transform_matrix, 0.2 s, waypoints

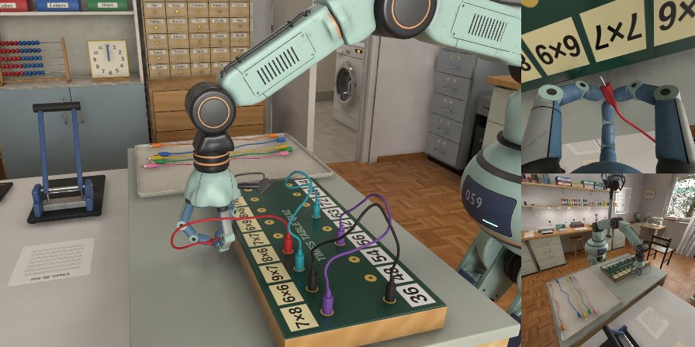R 663 11 26, 1 -1 -100, 70 72 0, 15, tips 0 -16 132, 14 9 131, -12 7 132. Base. Camera 759 701 436, -24 -90 -37, -97 26 0
matrix: -0.716 0.698 0.010 0.663 0.698 0.716 -0.006 0.011 -0.011 0.002 -1.000 0.026; gripper: 0.015; thumb: 0.000 -0.016 0.132; index: 0.014 0.009 0.131; middle: -0.012 0.007 0.132
base: 0.000 0.000 0.000

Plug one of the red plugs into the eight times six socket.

matrix: -0.716 0.698 0.010 0.660 0.698 0.716 -0.006 0.011 -0.011 0.002 -1.000 0.026; gripper: 0.000; thumb: 0.000 -0.012 0.130; index: 0.006 0.005 0.127; middle: -0.006 0.005 0.129
